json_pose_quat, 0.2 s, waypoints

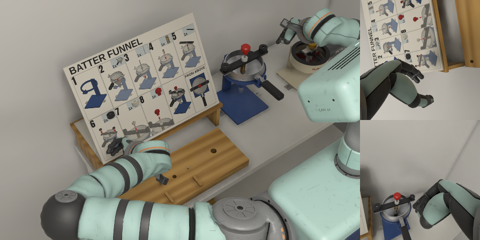R 470 -271 364, 40 31 -86, 63 -77 2, 0, tips 17 37 68, 15 40 104, 6 36 62. L 484 273 219, 38 60 -71, -85 53 -1, 40, tips 12 -13 104, 18 -66 106, 3 -65 105. Base. Camera -239 542 1230, 55 -37 -75, -57 -82 -1
{"right": {"position": [0.470, -0.271, 0.364], "rotation": [0.079, -0.909, -0.326, -0.249], "gripper": 0.000, "thumb": [0.017, 0.037, 0.068], "index": [0.015, 0.040, 0.104], "middle": [0.006, 0.036, 0.062]}, "left": {"position": [0.484, 0.273, 0.219], "rotation": [0.337, -0.447, 0.809, 0.183], "gripper": 0.040, "thumb": [0.012, -0.013, 0.104], "index": [0.018, -0.066, 0.106], "middle": [0.003, -0.065, 0.105]}, "base": [0.000, 0.000, 0.000]}

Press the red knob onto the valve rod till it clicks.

{"right": {"position": [0.466, -0.271, 0.365], "rotation": [0.087, -0.909, -0.324, -0.247], "thumb": [0.018, 0.037, 0.068], "index": [0.014, 0.039, 0.104]}, "left": {"position": [0.485, 0.273, 0.218], "rotation": [0.336, -0.447, 0.809, 0.182], "index": [0.018, -0.065, 0.105], "middle": [0.002, -0.066, 0.105]}, "base": [0.000, 0.000, -0.001]}
